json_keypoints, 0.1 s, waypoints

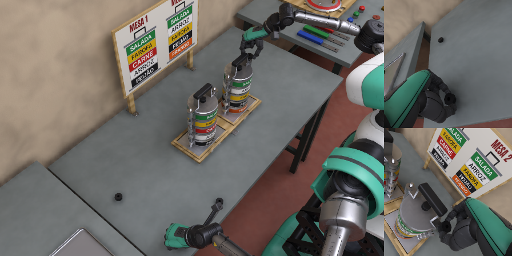R 617 -186 245, 0 1 -100, 93 37 0, 11, tips 16 29 124, 16 65 125, 6 45 63, -11 42 56, -22 42 50. L 391 499 16, 0 -1 -100, -97 -23 0, 11, tips 15 -29 124, 15 -64 125, 7 -45 63, -10 -43 56, -22 -42 51. Base. Camera 36 869 1201, 41 -50 -76, -77 -64 0
{"right": {"points": [617.6, -186.7, 365.4, 603.2, -191.6, 245.3, 631.6, -180.3, 245.4], "thumb": [16.0, 29.2, 123.7], "index": [15.9, 64.5, 125.0], "middle": [6.3, 45.2, 62.7], "ring": [-10.5, 42.4, 55.6], "little": [-22.2, 42.0, 50.5]}, "left": {"points": [391.2, 499.8, 135.6, 376.0, 495.7, 15.6, 405.9, 502.6, 15.5], "thumb": [15.1, -28.6, 124.1], "index": [15.2, -64.2, 125.3], "middle": [6.7, -44.6, 62.7], "ring": [-10.1, -43.1, 56.3], "little": [-22.0, -41.8, 51.2]}, "base": [0.0, 0.0, 0.000]}

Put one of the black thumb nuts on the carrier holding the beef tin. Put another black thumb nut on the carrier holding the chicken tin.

{"right": {"points": [617.5, -186.7, 363.4, 608.0, -189.3, 243.3, 626.8, -182.6, 243.4], "thumb": [16.3, 45.7, 118.9], "index": [17.8, 48.5, 119.7], "middle": [6.3, 44.4, 62.4], "ring": [-10.7, 42.6, 55.5], "little": [-21.7, 41.6, 50.7]}, "left": {"points": [391.0, 499.7, 134.9, 381.0, 496.8, 15.0, 400.5, 501.3, 14.9], "thumb": [16.1, -42.1, 120.6], "index": [17.2, -51.2, 121.3], "middle": [6.5, -43.6, 64.2], "ring": [-10.1, -42.0, 56.2], "little": [-21.5, -41.6, 51.0]}, "base": [-0.3, 0.2, 0.000]}
